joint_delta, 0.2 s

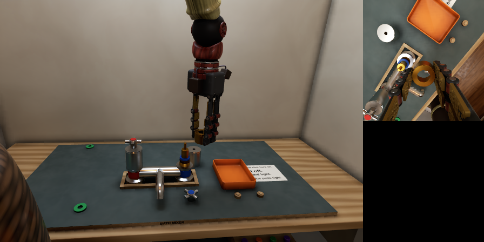R joints 26 33 33 80 0 34 -167, 588 -271 196, 1 0 -100, -64 -77 -1, 41. Torso joints 417. Base. Camera -3 -287 448, 93 12 -34, 14 -99 3

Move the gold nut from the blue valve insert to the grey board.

R537536512483500470508491 B500500500
